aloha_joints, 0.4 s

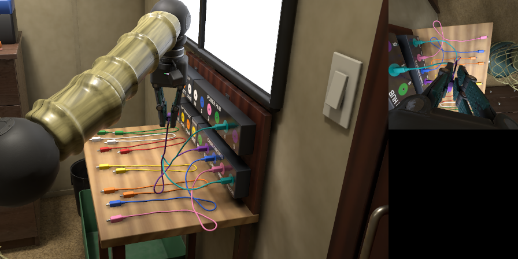R joints 136 88 61 119 -79 -100 -15, 545 -516 987, 4 5 -100, -73 68 0, 12. Torso joints 525. Camera -18 -1250 1366, 60 69 -41, 76 -65 4
[2.373, 1.529, 1.060, 2.069, -1.383, -1.750, -0.260, 0.11, 0.525]

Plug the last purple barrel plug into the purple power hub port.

[2.389, 1.546, 1.039, 1.969, -1.480, -1.765, 0.491, 0.00, 0.525]
